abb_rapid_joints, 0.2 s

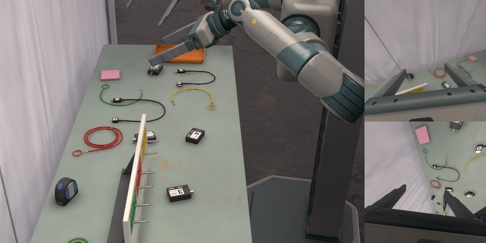R joints 69 30 -38 114 -104 86 -20, 638 -46 304, 39 65 -66, -91 16 -38, 128. L joints 74 111 -37 138 90 -60 -143, 440 480 418, 86 -3 -51, -4 -100 0, 128. Torso joints 643. Base. Camera 97 1801 1055, 18 -82 -54, -98 -21 -1
T_ROB_R: MoveAbsJ [68.6,30.5,-38.2,113.8,-104.2,85.6,-20.0], vmax, fine, tool0;
T_ROB_R: g_MoveTo 128.0;
T_ROB_L: MoveAbsJ [74.0,111.2,-37.0,138.1,90.1,-59.6,-143.0], vmax, fine, tool0;
T_ROB_L: g_MoveTo 128.0;
Set_torso [642.9];
Set_base [0.0,0.0,0.0];

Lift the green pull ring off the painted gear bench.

T_ROB_R: MoveAbsJ [68.5,30.4,-38.3,113.5,-104.3,85.5,-20.3], vmax, fine, tool0;
T_ROB_L: MoveAbsJ [73.9,111.1,-37.0,138.0,90.2,-59.6,-143.0], vmax, fine, tool0;
